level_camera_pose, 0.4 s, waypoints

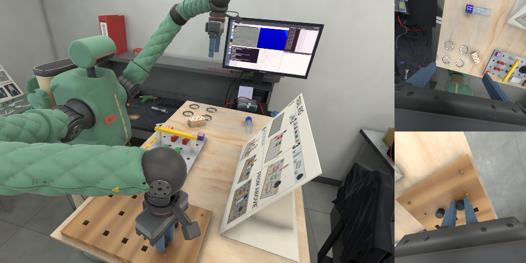R -45 467 284, 0 100 0, -56 0 -83, 19. L 87 180 985, 0 100 0, -27 0 -96, 110. Base. Camera 1581, 3 52 85, 100 -6 0
R489617321500600500444500417019 L522545496500600500473500404110 B500500500

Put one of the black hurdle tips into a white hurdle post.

R486609335500600500444500417009
